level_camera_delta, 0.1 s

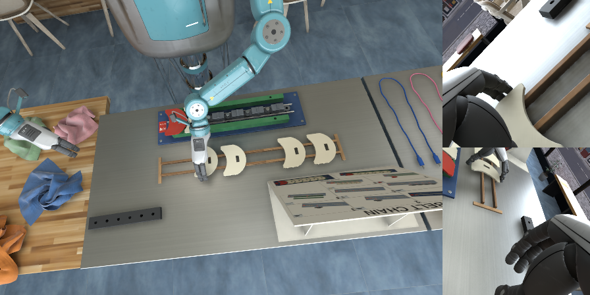R -548 583 248, 0 100 0, 87 0 -50, 27, tips 15 26 124, 23 68 125, 6 68 125. L -137 720 237, -1 100 -1, -5 0 100, 96, tips 15 17 121, 21 -114 120, 4 -110 123. Base. Camera 736, -9 93 37, 100 10 0

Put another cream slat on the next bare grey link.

R500500500500500500501t500499500i500500500m500500500 L500500500t500495502i500508504m500505502 B500500500
